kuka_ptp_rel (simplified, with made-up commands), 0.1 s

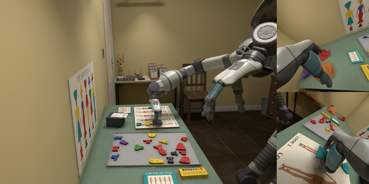R joints 84 65 -80 91 117 -60 -80, 640 -347 29, 0 3 -100, 0 100 3, 24, tips 24 28 133, 25 89 135, 9 55 79. L joints 104 94 -60 141 71 -86 66, 498 416 403, 2 1 -100, -94 -35 -3, 119, tips 22 14 152, 30 -130 154, 6 -130 154. Torso joints 460. Base. Camera 783 1053 645, -1 -96 -26, -100 1 -2

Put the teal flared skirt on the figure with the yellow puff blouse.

R: PTP_REL {A1 -0.12, A2 -0.10, A3 0.00, A4 -0.13, A5 -0.02, A6 0.07, A7 -0.10}
R: GRIP(8.7)
